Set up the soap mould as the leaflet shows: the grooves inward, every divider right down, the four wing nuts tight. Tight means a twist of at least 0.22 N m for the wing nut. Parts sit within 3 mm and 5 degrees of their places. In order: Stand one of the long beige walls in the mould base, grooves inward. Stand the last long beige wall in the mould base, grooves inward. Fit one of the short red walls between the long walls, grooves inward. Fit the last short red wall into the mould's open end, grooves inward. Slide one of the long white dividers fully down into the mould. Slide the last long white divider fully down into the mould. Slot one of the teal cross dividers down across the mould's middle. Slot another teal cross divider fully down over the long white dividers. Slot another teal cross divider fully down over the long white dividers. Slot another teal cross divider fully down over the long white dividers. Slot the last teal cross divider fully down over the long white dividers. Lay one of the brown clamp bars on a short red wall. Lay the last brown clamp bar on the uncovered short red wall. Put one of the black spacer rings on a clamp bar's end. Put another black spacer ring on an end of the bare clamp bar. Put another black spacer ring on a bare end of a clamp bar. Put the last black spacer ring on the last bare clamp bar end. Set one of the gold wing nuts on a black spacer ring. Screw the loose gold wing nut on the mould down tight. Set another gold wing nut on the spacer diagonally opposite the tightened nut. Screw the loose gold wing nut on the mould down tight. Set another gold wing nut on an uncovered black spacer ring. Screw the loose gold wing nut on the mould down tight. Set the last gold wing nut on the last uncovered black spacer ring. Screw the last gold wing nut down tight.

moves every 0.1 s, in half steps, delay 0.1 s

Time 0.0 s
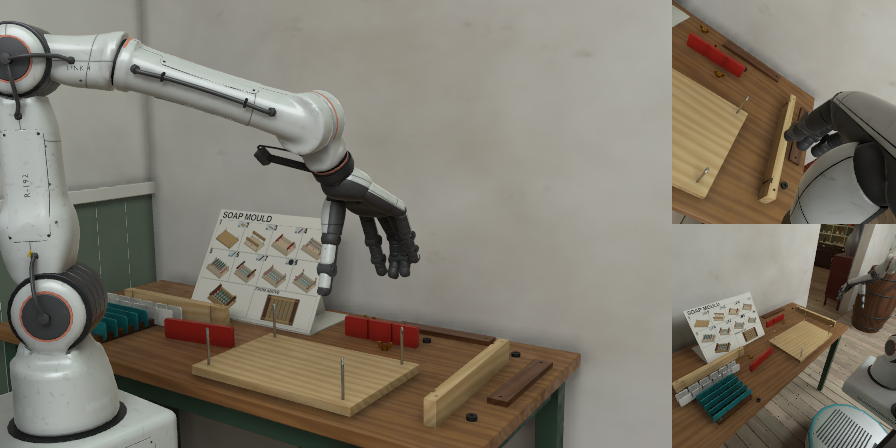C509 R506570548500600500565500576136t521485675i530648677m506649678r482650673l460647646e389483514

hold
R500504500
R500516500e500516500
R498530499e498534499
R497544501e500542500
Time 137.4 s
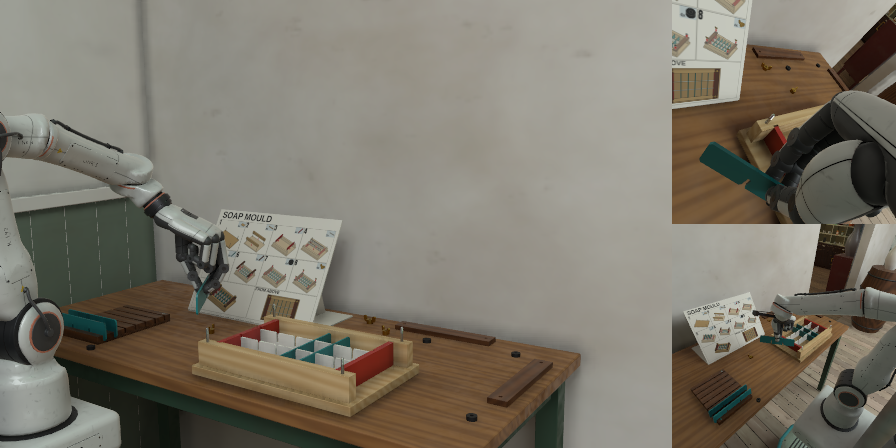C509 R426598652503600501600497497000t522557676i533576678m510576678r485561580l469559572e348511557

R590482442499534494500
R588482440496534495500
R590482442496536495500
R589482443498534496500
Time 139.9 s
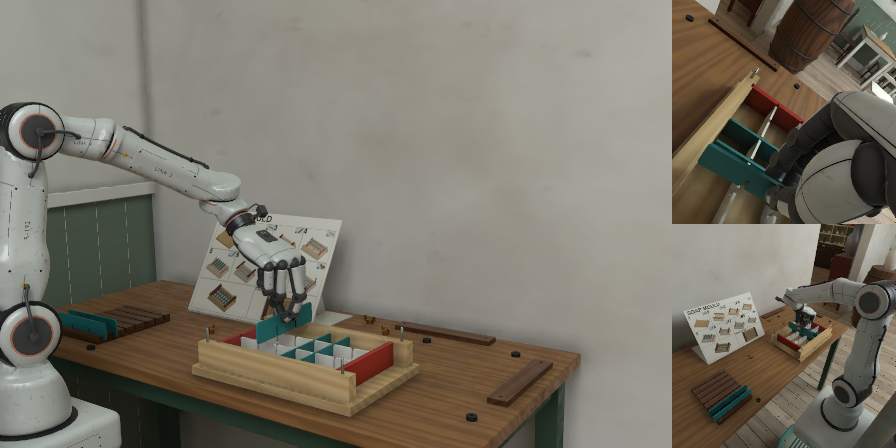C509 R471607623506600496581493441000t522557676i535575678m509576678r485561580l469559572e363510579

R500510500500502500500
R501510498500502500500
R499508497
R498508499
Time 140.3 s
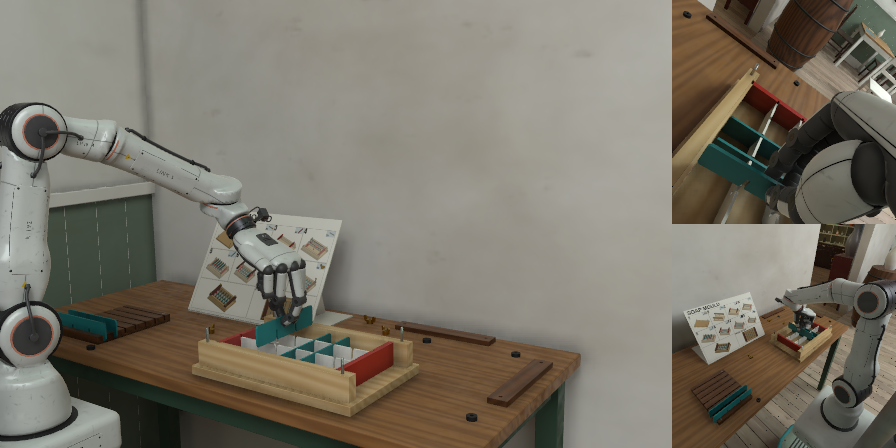C509 R471609623506600496580493440000t522557676i535575678m509576678r485561580l469559572e364510580

R498508499
R500508500
R501506498
R498506499
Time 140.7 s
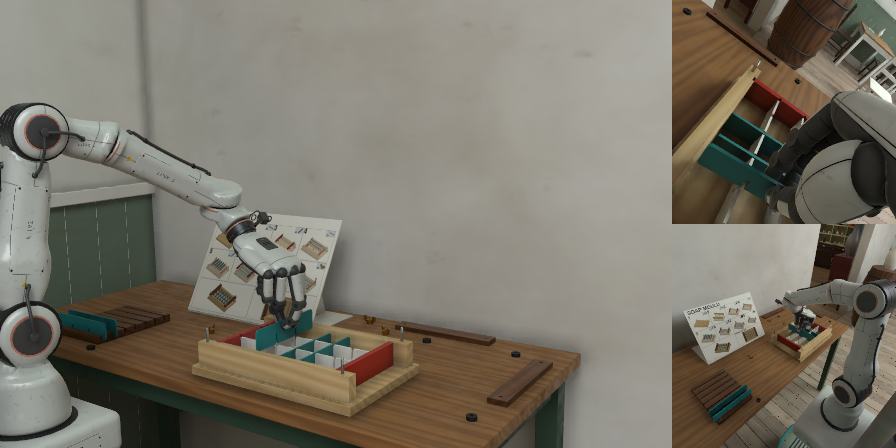C509 R471611623506600496579493440000t522557676i535575678m509576678r485561580l469559572e365510580

R498504499
Rt505531487i495485493
hold
hold
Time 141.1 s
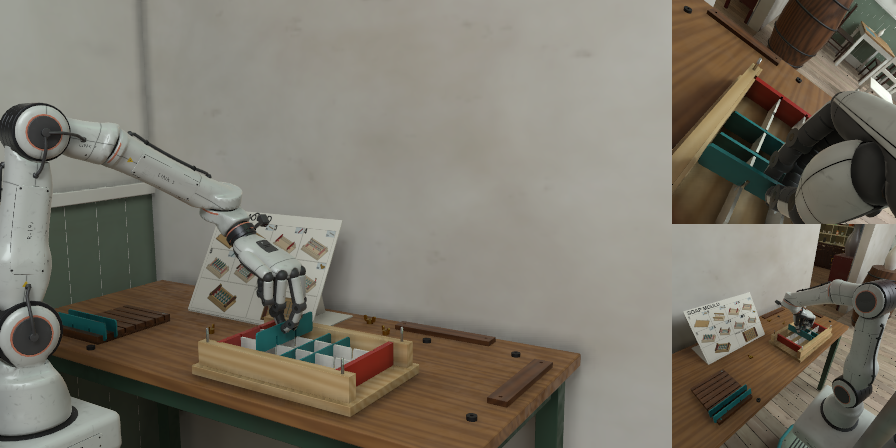C509 R471613623506600496579492440000t522557676i535575678m509576678r485561580l469559572e365510580

R500508500
R498518499
R498522499
R498520499499500497500
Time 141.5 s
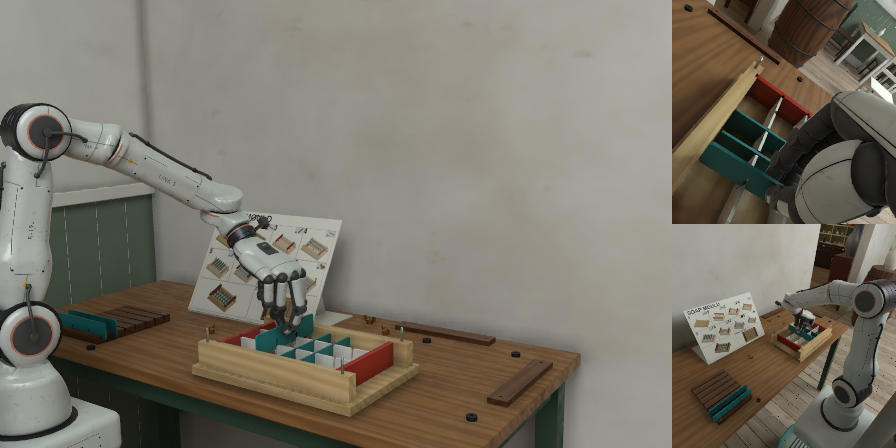C509 R471615623506600496579492440000t522557676i534576678m509576678r485561580l469559572e366510581

R500520500
R500520500
R499518497
R499516497
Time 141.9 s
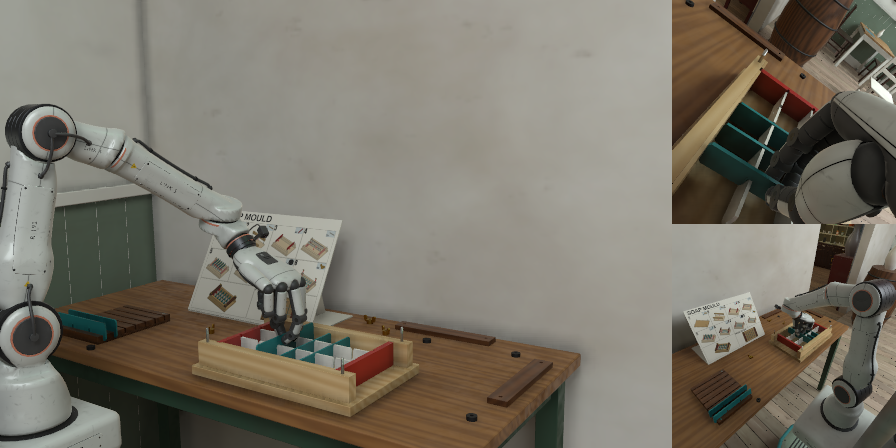C509 R471619623507600495579491440000t522557676i534576678m509576677r485561580l469559572e367511582

R498514499
R500512500
R500506500
hold
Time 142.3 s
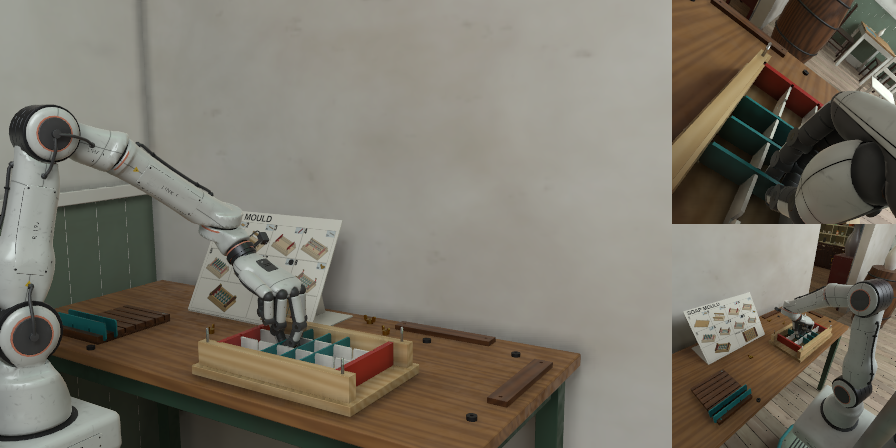C509 R471623623507600495579491440000t522557676i534576678m509576677r485561580l469559572e369511583

hold
Rt502516494i498492497m499493496
Rt500499500i500499500m500499500
Ri500501500m500501500
Rt500499500i500502500m500502500
Rt500499500i500502500m500502500
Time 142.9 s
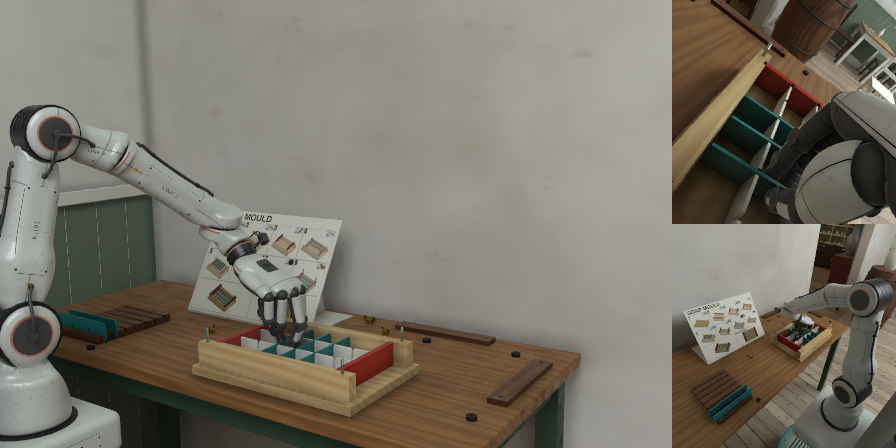C509 R471623623507600495579491440001t522555676i534577678m509577678r485561580l469559572e369511583

Rt500498500i500503500m500503500
Rt500495500i500506500m500505500r500500504l501497503
Ri500505500r500498505l500498504
Rr500497510l501497508
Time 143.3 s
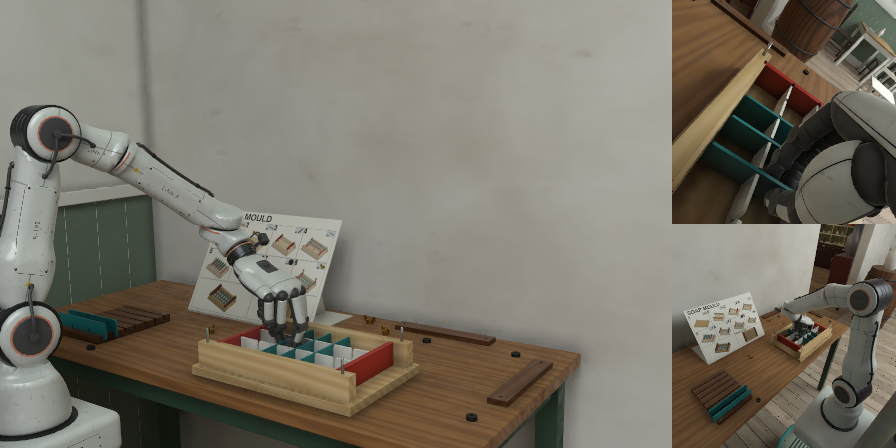C509 R471623623507600495579491440009t521551676i534582678m509582678r485560582l469558574e369511583

Rl501500505
R498486499r500500505l501500503
R498464499r500500503l501500502
R492440505500498500500i500499500r500500503l501498504
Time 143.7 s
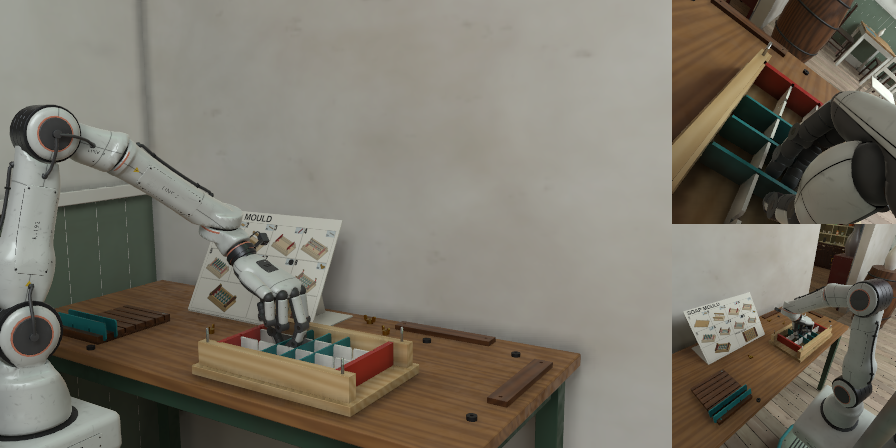C509 R471622623507600495579491440013t522550676i534584678m509584678r486558590l469557580e368511583

R478424512499492502500l501499504
R455434526499484502500r500500502
R429462540502474501500
R411490550501468503500
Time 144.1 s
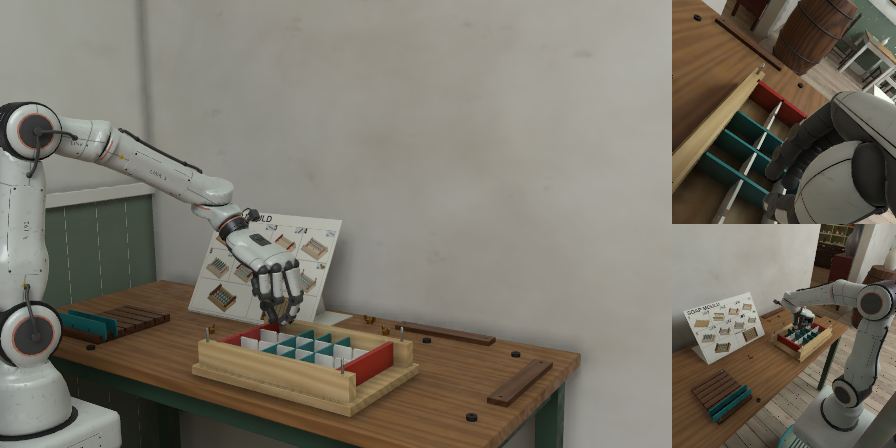C509 R466608626508600496583491445012t522549676i534583678m509584678r486558593l470555584e361509577

R407502552501466503500
R409506553502466504500
R409508553501466506500
R406510554501466506500
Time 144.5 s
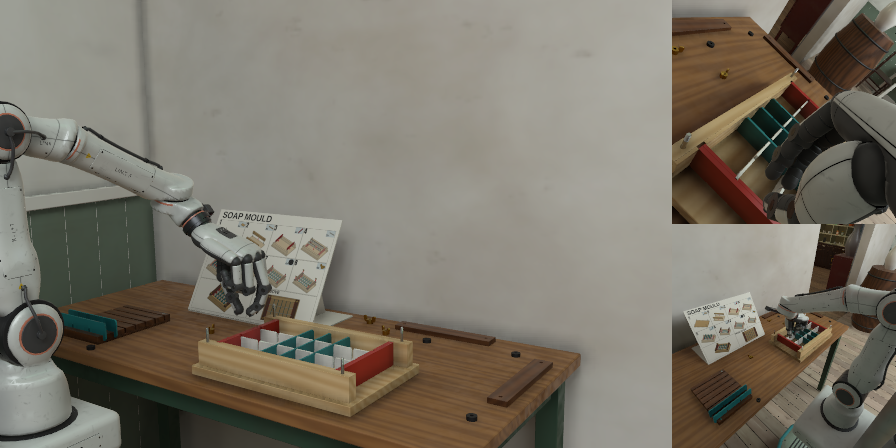C509 R444607638508600498595492470012t522549676i534583678m509584678r486558594l470555584e350510565

R406510554501466506500
R406508554501464506500
R409508553501464506500
R409510553501466506500
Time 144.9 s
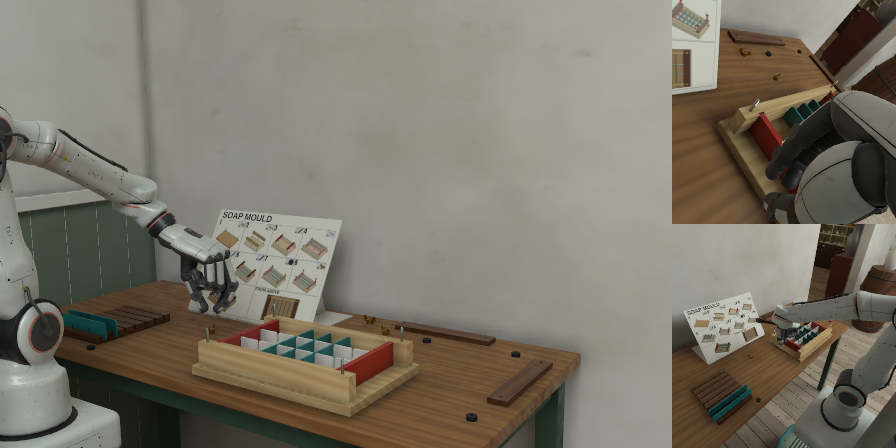C509 R426609649507600499599493492012t522549676i534583678m509584678r486558594l470555584e349510559

R408510555501464506500
R408510555501464506500
R409510553500466507500
R409510553500466507500
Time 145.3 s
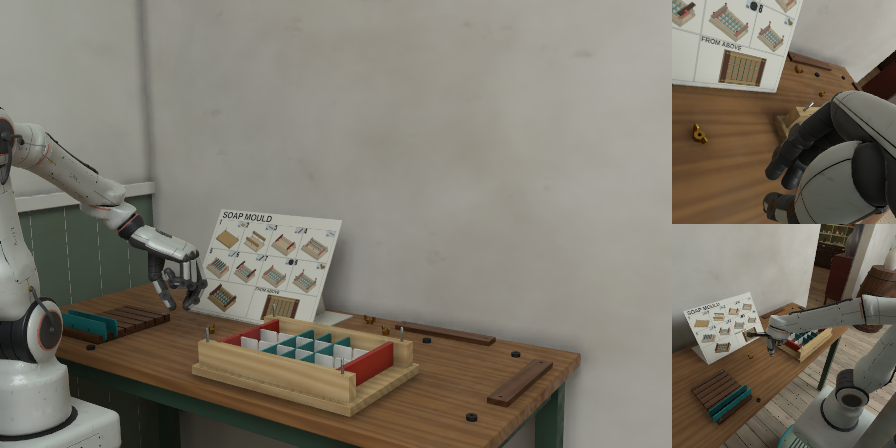C509 R406611660507600500598494519012t522549676i534583678m509584678r486558594l470555584e352511555

R408508555501464506500
R406508554501464506500
R408508555500466507500
R408508555500466507500
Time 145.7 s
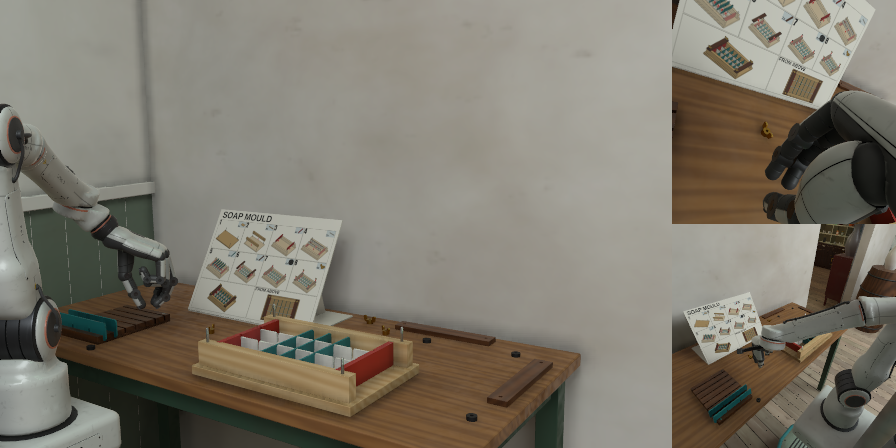C509 R386612672505600500590495543012t522549676i534583678m509584678r486558594l470555584e355510557

R408508555501464506500
R408508555501464506500
R409510553500464504500
R413508551500466504500
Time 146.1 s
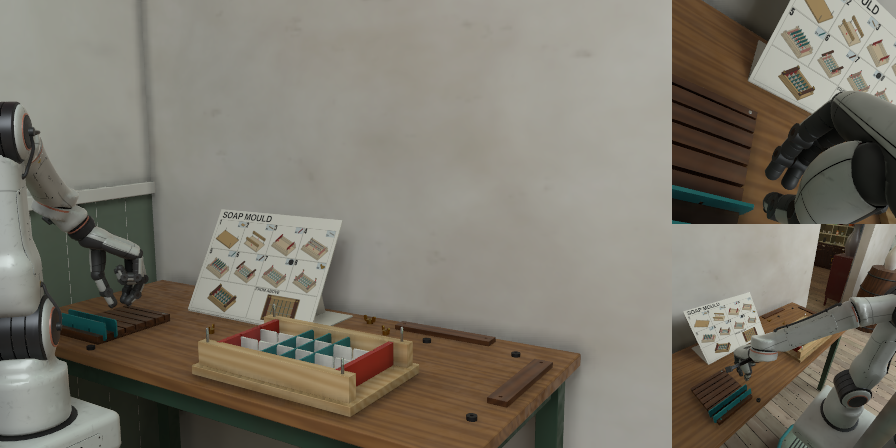C509 R365614684503600500576498565012t522549676i534583678m509584678r486558594l470555584e356509564

R423506546501472506500
R441512536501478506500
R466520519501486503500
R486520507
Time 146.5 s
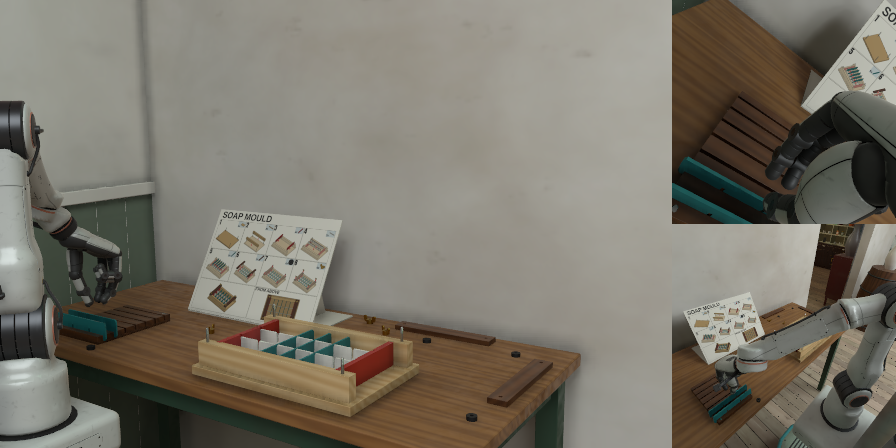C509 R348616693502600499561499580012t522549676i534583678m509584678r486558594l470555584e355509573

R496510502502498504500
hold
hold
hold
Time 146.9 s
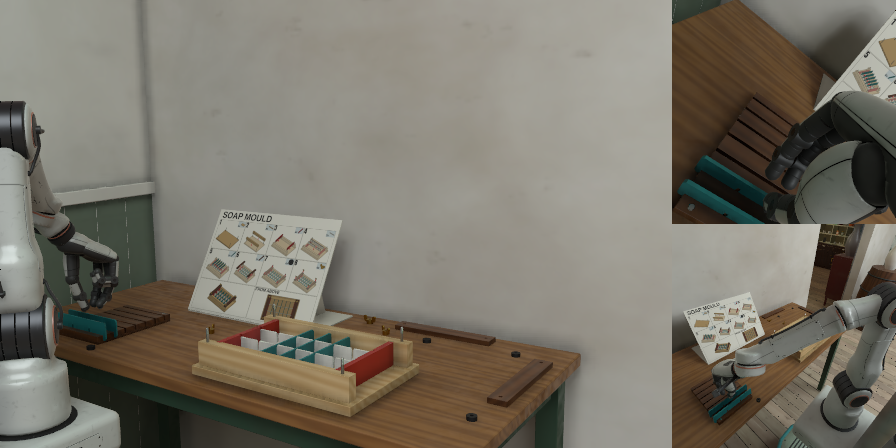C509 R346619695501600500558500581012t522549676i534583678m509584678r486558594l470555584e354509575

hold
R502500497
R504500498
R504498498
hold
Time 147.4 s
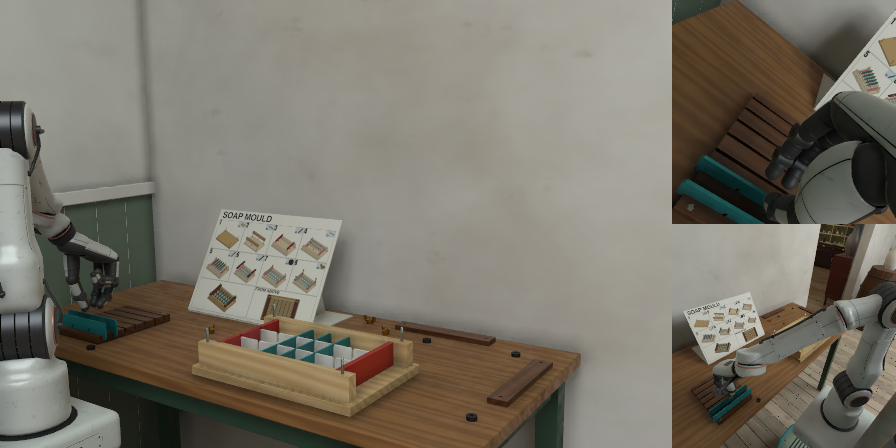C509 R346619695500600500558500581012t522549676i534583678m509584678r486558594l470555584e354509575

hold
hold
R501510498
R502522497
R502526497
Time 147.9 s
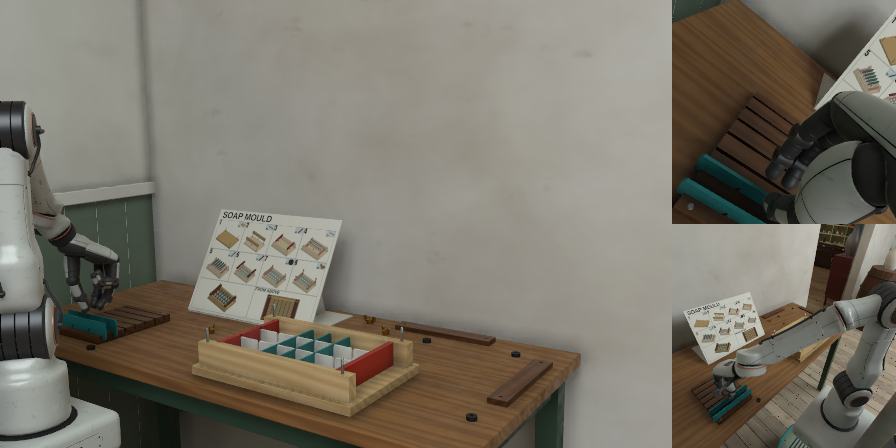C509 R347620694501600500558500581012t522549676i534583678m509584678r486558594l470555584e354509575

R501524498
R501522498
R501520498
R501512498
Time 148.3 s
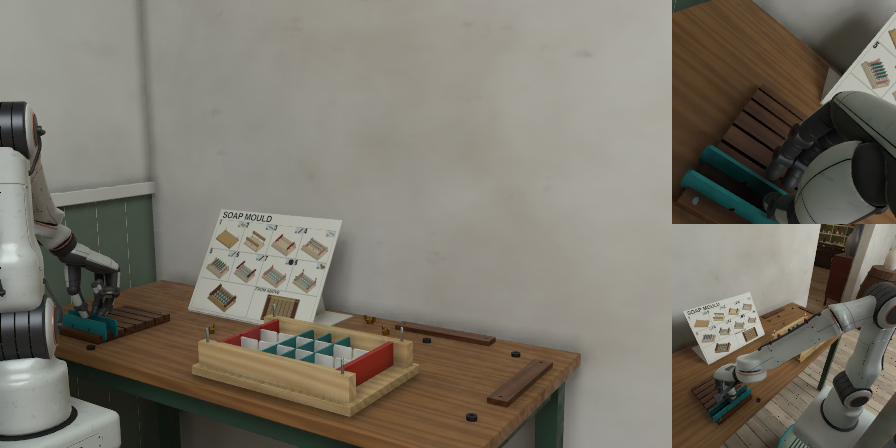C509 R347626694501600500558500581012t522549676i534583678m509584678r486558594l470555584e354509578

hold
hold
Rt500502500i500497500m500498500
Rt500504500i500494500m500495500
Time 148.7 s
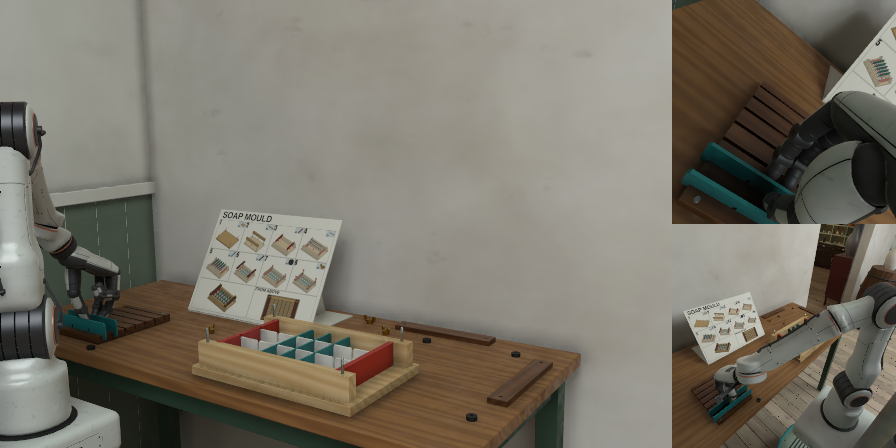C509 R347627694500600500558500581012t522549676i534583678m509584678r486558594l470555584e353509579

hold
Rt500504500i499494499m500495500
Rt500503500i499495499m500495500
Rt500499500i500499500m500495500
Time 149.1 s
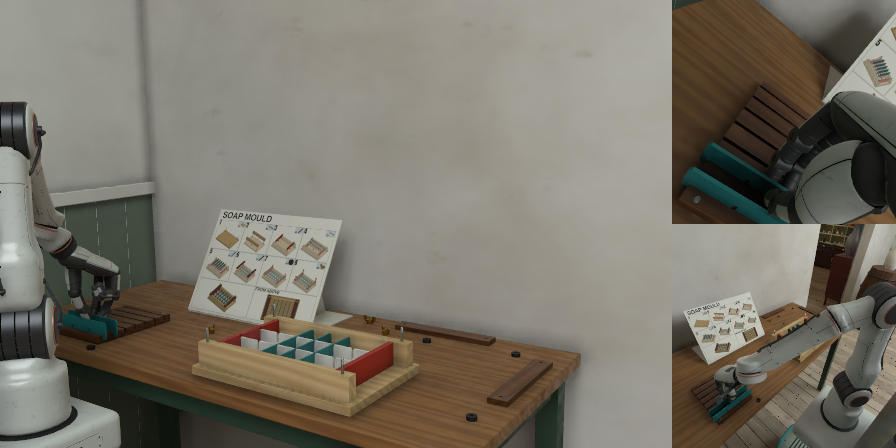C509 R347627694500600500558500581002t522553677i534576678m509578678r486558594l470555584e353509579

Rt500505498i499497499m499498499
Rt502519494i498492497m499494496r500500496l500501497
Rt503531488i497487494m499489493l501500496
Rt504532487i496485494m499487493r500500496l501501496
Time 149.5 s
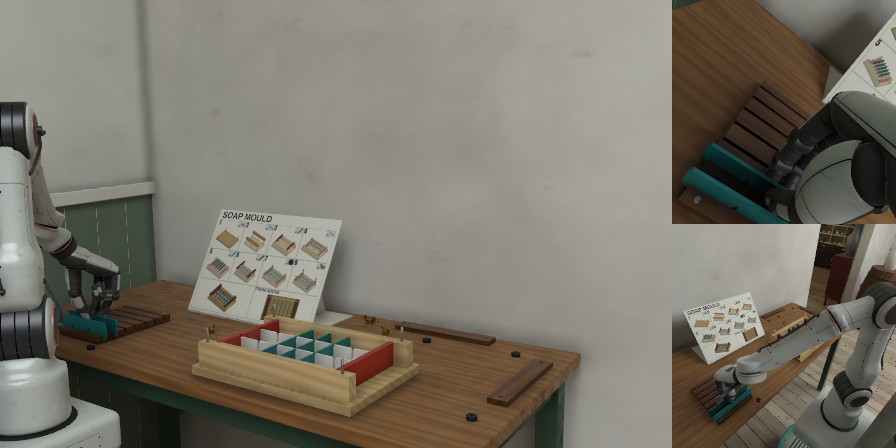C509 R347627694500600500558500581000t522555676i534575678m509576677r486558592l470556583e353509579

R501496498i496483493m499486492r500500496l501501496
R501480498r500500496
R501464498r500501496l500501497
R501450498r500501496l500501497
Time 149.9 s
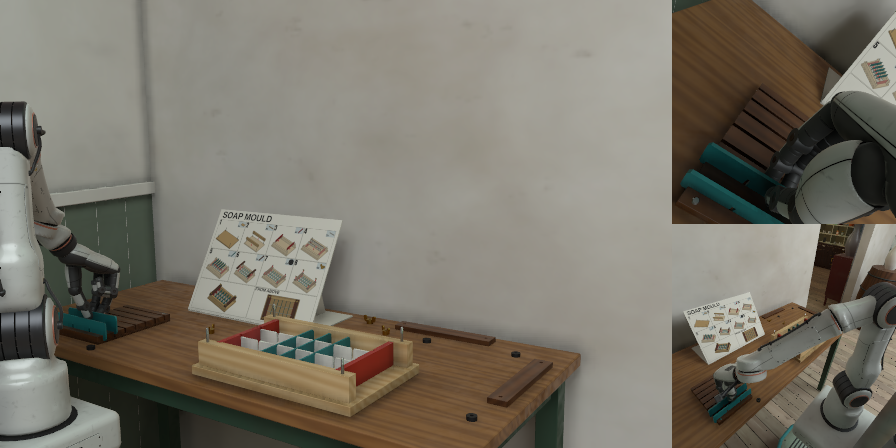C509 R347624695501600500558499581000t522556676i534575678m510575677r486558587l470557578e354509578

R501448498
R501452498m497486493r500501496l500501497
R501466498
R500482500r500501497l500501497
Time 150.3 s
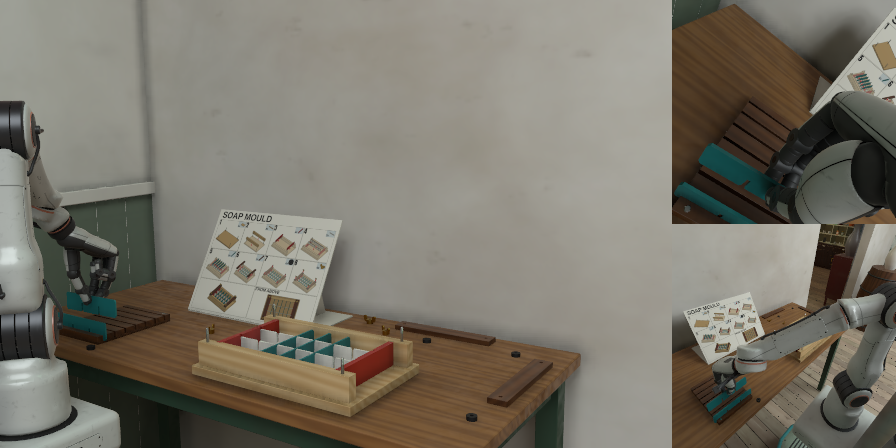C509 R347614694500600500558500581000t522556676i534575678m509576677r486559582l469558574e355509573

R501494498
Rr499502498
hold
R504498498
R520496487500508500500
